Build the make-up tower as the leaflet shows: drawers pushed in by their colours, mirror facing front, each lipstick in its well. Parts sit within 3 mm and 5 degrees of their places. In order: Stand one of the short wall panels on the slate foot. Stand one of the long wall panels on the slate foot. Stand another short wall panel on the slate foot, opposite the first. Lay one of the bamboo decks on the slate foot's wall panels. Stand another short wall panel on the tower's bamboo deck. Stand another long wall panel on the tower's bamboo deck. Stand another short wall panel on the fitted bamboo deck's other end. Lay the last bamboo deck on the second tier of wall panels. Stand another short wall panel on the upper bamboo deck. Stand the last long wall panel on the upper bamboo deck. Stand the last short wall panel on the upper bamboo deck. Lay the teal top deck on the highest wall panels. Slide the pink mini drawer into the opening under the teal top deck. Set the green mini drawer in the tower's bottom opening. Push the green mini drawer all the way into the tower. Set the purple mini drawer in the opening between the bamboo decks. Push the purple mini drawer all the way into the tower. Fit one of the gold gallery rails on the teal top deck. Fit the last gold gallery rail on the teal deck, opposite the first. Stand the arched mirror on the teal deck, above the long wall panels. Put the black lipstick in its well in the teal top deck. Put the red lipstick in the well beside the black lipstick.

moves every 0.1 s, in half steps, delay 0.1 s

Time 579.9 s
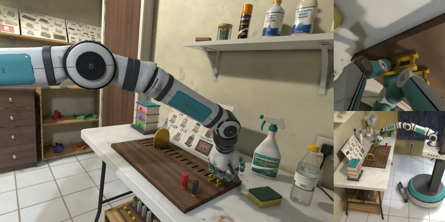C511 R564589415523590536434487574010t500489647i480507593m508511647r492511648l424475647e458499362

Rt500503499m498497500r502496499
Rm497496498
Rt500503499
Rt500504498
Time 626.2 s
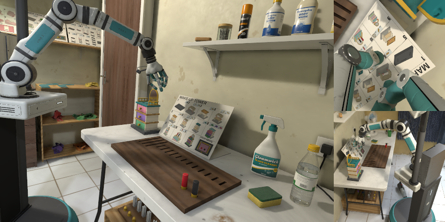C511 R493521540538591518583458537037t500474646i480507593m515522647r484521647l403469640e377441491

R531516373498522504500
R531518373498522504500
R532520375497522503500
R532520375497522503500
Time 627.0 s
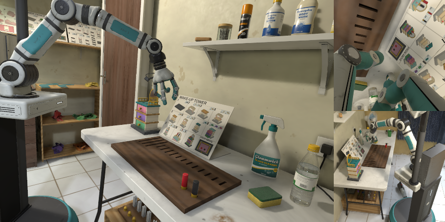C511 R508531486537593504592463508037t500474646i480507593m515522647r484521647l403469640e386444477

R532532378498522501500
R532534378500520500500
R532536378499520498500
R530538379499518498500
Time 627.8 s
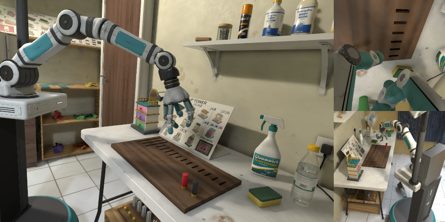C511 R522548433536593493591463481037t500474646i480507593m515522647r484521647l403469640e402461459

R528556389498516494500
R528564391498514494500
R526568396496514493500
R522568409496512493500
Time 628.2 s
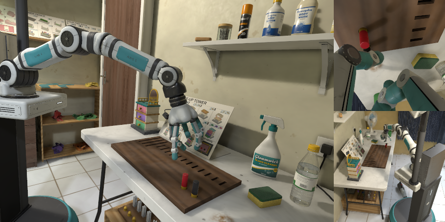C511 R529562408538592488587460472037t500474646i480507593m515522647r484521647l403469640e410478448

R520564428496508493500
R514554449498506494500
R508540469
R504518489
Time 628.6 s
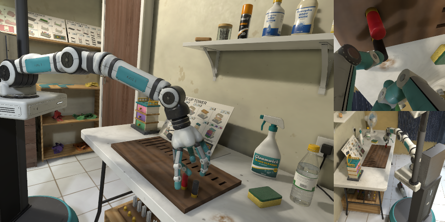C511 R533575393540590485584457467037t500474646i480507593m515522647r484521647l403469640e414496441

R499504498
hold
hold
hold
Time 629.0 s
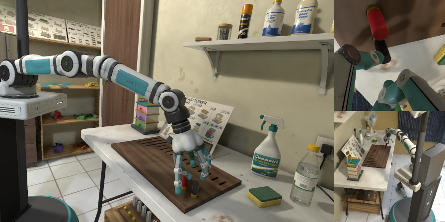C511 R533577393541590484584456467037t500474646i480507593m515522647r484521647l403469640e415500440

hold
R498498504
hold
R498498504
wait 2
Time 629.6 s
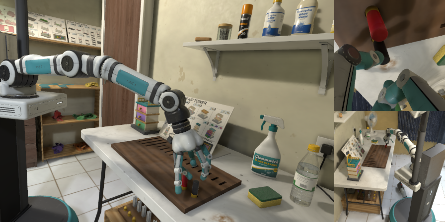C511 R534577393541590484584456467037t500474646i480507593m515522647r484521647l403469640e415500440

hold
R493508498497502497500
R489518496496502495500
R492520499
R494518500
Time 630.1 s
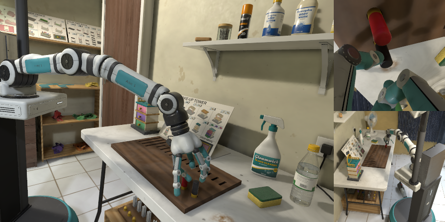C511 R533579393542589483583454467037t500474646i480507593m515522647r484521647l403469640e414497440

R497518500
R497516500
R498514501
R498514501
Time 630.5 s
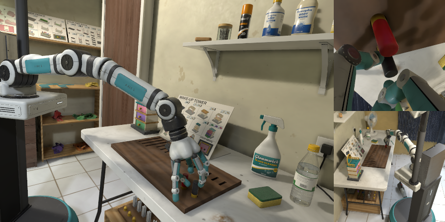C511 R532583393542589482583454467037t500474646i480507593m515522647r484521647l403469640e415499440

R498510501
R498504501
hold
R497498500
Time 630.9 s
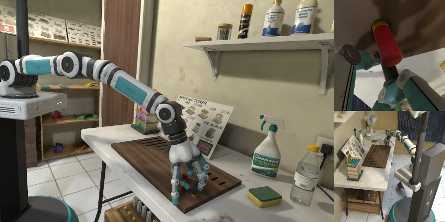C511 R533586393542589482583454467037t500474646i480507593m515522647r484521647l403469640e415501440

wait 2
Rt500506501m498496500r503497500
hold
Rt500506501m498496500r503497500
Rt500506499m497497500r502496500
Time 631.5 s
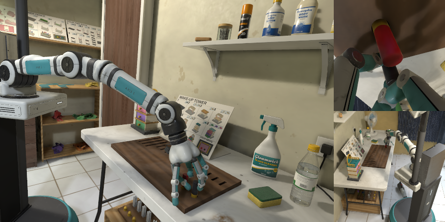C511 R532586393542589482583454467030t500479647i480507593m514519647r486519647l403469640e415501440

Rm497497500r502496500
Rm497497500r502496500
Rt500501500m497496500r503496500
Rt500502500
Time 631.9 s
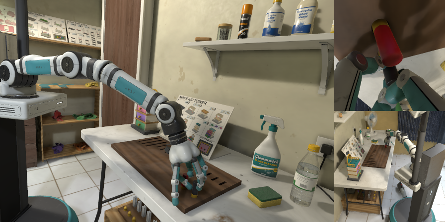C511 R532586393542589482583454467022t500483647i480507593m512516647r488515647l403469640e415501440

Rm498496500r503497500
Rt500504500m498496500r503497500
Rt500505499r504497500
Rt500505498
Rt500505497m497497500
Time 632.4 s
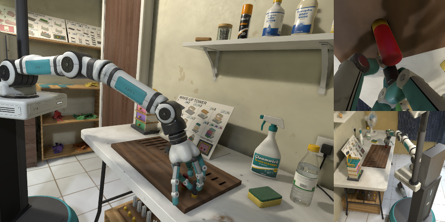C511 R532586393542589482582454467019t500484648i480507593m511515649r490515649l403469640e415501440

Rt500504496r504495498
Rt500503496
Rt500501497
Rt500500498
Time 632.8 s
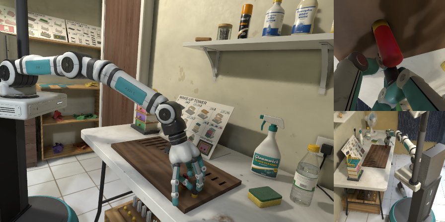C511 R532586393542589482583454467018t500484646i480507593m511515650r491514650l403469640e415501440

Rt500501500m497497499
Rt500501501
hold
hold
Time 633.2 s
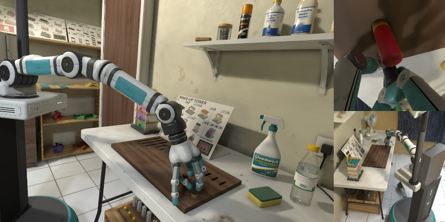C511 R532586393542589482583454467018t500482646i480507593m511514650r491513649l403469640e415501440

hold
Rt500502500m496495497r504495497
Rt500503500m494494496r505492495
Rt500504499
Rt500505499
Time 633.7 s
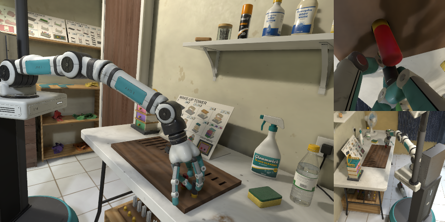C511 R532586393542589482583454467017t500482648i480507593m510513650r491512649l403469640e415501440

Rt500507498r506494496
Rt500508497
Rt500509495
hold
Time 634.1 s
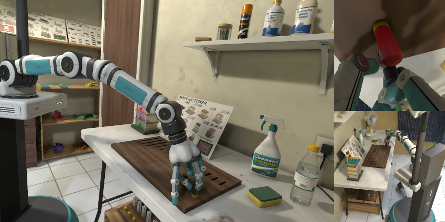C511 R532586393542589483583454467016t500483648i480507593m510513650r491512649l403469640e415501440

hold
hold
R498482501
R498462501
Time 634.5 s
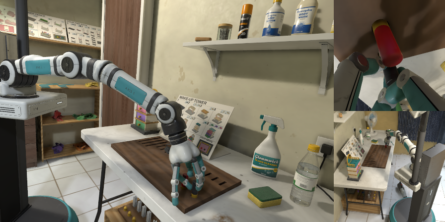C511 R532586393542589483583454467016t500484647i480507593m510514650r491513649l403468640e415501440

R491440502500500497500
R484422506
R476402521500498500500
R467390539500496500500
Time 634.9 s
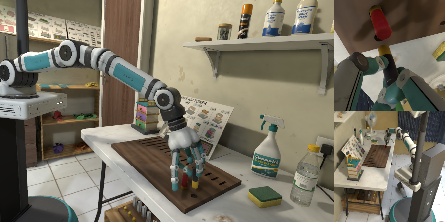C511 R531575393543588483582453467016t500484647i480507593m510514650r491513649l403469640e413491441

R462388557500494500500
R460394566500492500500
R459402575500490500500
R458406583500488500500
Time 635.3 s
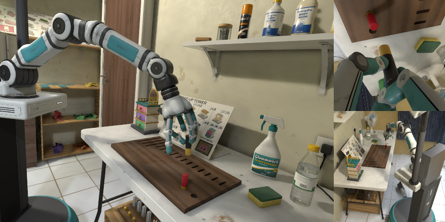C511 R523549406545588484583452472016t500484647i480507593m510514650r491513649l403469640e403467447

R458412592500488500500
R459418596500486500500
R459426599499486498500
R457432603500484497500
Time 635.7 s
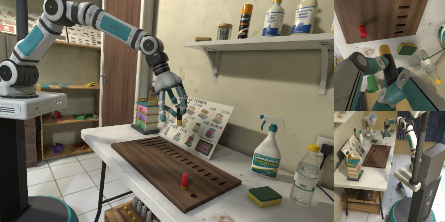C511 R514531426547587488585451480016t500484647i480507593m510514650r491513649l403469640e391450457

R458438607500482497500
R458442610500482497500
R457448613500482497500
R457454613502480499500
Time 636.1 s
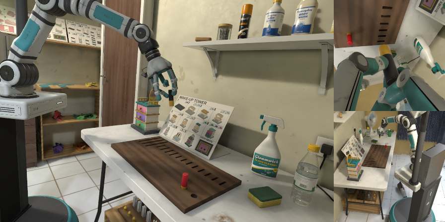C511 R505518450551586494585448491016t500484647i480507593m510514650r491513649l403469640e377439466

R460462616502478499500
R460468619500478497500
R460474619500476497500
R460478619502476499500
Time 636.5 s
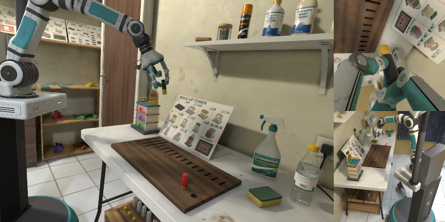C511 R497510476553585501584447505016t500484647i480507593m510514650r491513649l403468640e365433473

R461488620503476500500
R462494622501476502500
R464502621500474500500
R464508621501474502500
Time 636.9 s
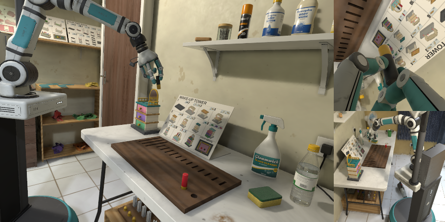C511 R489508503552584511582446520016t500484647i480507593m510514650r491513649l403469640e359431477

R464518621500474503500
R467526621500476503500
R470534618500476506500
R470542615500476506500
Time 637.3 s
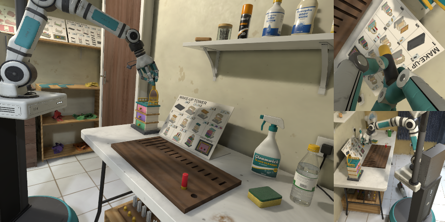C511 R481513531548586520578448535016t500484647i480507593m510514650r491513649l403469640e359432482

R472554611498478507500
R474560604498480507500
R479562589497482508500
R485560574498484507500
